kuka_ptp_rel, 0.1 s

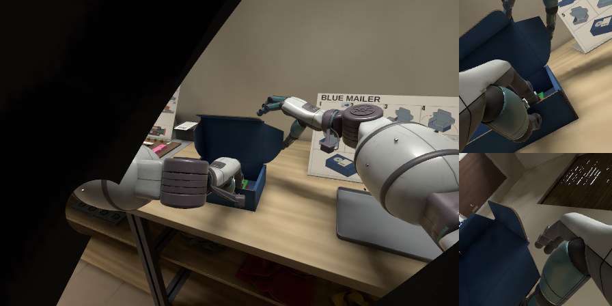R joints 47 38 -35 84 126 -43 -81, 778 -119 1042, 38 66 -64, 20 62 76, 108, tips 21 -6 153, 30 122 155, 5 122 155. L joints 56 26 -84 117 -12 -94 87, 579 -55 905, 39 3 -92, -92 -8 -39, 0, tips 22 -56 149, 32 -72 154, 5 -73 154. Torso joints 549. Base. Camera 116 -264 1279, 82 38 -43, 40 -92 -4

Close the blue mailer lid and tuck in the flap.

R: PTP_REL {A1 -0.58, A2 1.13, A3 -0.65, A4 1.61, A5 0.12, A6 1.55, A7 1.43}
R: GRIP(112.8)
R: SET_thumb({thumb_x 0.0, thumb_y -1.0, thumb_z 0.0})
R: SET_index({index_x 0.0, index_y 1.2, index_z 0.0})
R: SET_middle({middle_x 0.0, middle_y 1.0, middle_z 0.0})
L: PTP_REL {A1 -0.06, A2 0.07, A3 0.00, A4 -0.03, A5 0.03, A6 0.11, A7 0.05}
